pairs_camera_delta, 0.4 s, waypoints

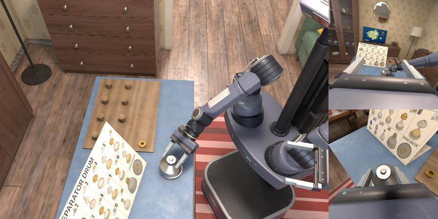R 31 212 1272, -56 81 14, -70 -56 44, 64. L 373 156 898, -96 -16 22, 26 -81 53, 110. Base. Camera 1213, 0 -62 -78

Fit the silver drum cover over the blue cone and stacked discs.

R: position x=-1 y=-2 z=+0 | L: position x=+0 y=+0 z=+0 rotation rx=-0.1 ry=+0.0 rz=+0.0
